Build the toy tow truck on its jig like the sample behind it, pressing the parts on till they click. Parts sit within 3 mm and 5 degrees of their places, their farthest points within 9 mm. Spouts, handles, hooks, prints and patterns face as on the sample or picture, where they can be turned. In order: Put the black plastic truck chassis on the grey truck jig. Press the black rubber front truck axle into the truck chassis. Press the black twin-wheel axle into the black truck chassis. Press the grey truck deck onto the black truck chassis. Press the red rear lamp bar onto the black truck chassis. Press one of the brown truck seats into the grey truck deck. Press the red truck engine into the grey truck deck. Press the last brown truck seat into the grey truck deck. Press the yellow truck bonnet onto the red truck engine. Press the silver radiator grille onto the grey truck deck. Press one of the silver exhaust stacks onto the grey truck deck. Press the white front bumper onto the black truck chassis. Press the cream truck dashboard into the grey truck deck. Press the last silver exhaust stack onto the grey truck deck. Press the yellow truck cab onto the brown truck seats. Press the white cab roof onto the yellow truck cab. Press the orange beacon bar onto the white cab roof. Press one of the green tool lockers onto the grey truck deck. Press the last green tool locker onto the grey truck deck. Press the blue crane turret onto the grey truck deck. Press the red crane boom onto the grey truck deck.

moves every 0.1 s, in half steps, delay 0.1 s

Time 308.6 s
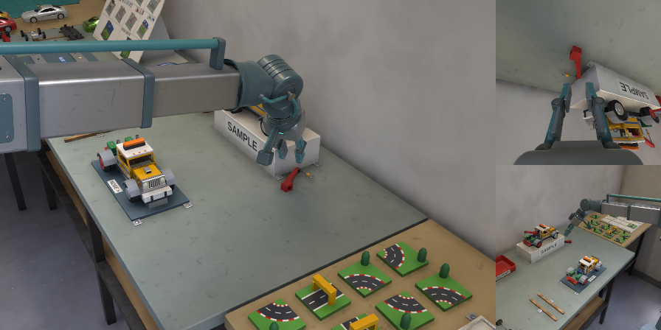C532 R522639484519588544409499541025e492584445

R500530500
R500512500
hold
hold
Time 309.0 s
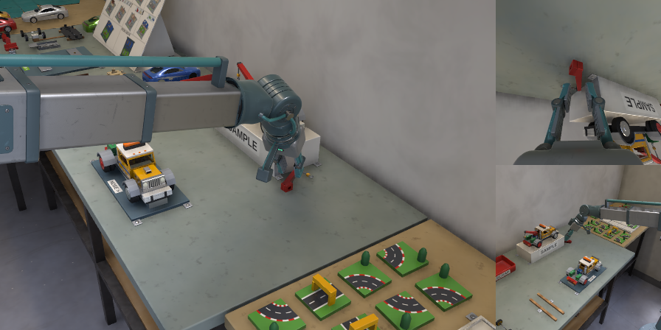C532 R522646484519588544409499541025e492591445

R498510499500502500500
R496518498499502502500
R496526498
R498526499499502502475
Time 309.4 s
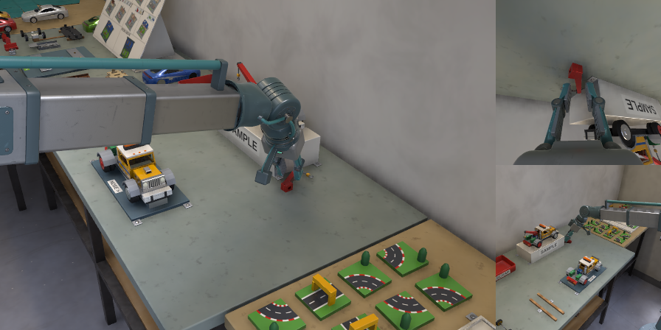C532 R522648484519588544409499542025e492592445

R500520500
R500512500
hold
hold
